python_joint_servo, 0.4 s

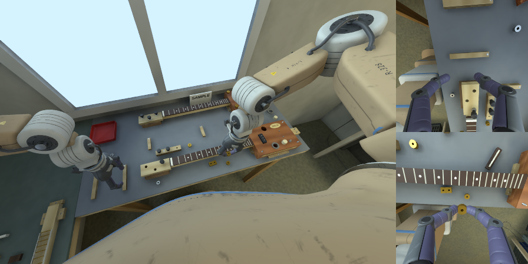R joints 94 26 -117 127 -67 -12 -83, 270 -200 124, 0 1 -100, 3 -100 -1, 13, tips 0 -15 145, 0 15 146. L joints 88 37 -114 120 -68 -14 -9, 296 251 102, 0 0 -100, 100 0 0, 47, tips 0 32 146, 0 -32 146. Torso joints 651. Base. Head -14 57. Camera 84 -17 646, 52 -13 -84, -25 -97 0
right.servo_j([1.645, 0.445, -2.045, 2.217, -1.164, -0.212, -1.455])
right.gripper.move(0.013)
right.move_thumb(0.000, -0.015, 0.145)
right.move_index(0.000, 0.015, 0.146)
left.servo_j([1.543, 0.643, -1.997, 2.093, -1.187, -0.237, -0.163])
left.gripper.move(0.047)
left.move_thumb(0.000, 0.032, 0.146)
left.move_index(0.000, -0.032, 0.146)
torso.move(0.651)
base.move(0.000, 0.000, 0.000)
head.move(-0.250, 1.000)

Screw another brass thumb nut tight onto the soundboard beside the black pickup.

right.servo_j([1.709, 0.823, -2.161, 2.273, -1.126, -0.235, -1.936])
right.gripper.move(0.000)
right.move_thumb(0.000, -0.005, 0.141)
right.move_index(0.000, -0.001, 0.140)
left.servo_j([1.543, 0.642, -1.998, 2.092, -1.187, -0.238, -0.163])
left.move_thumb(0.000, 0.032, 0.145)
head.move(-0.249, 1.000)
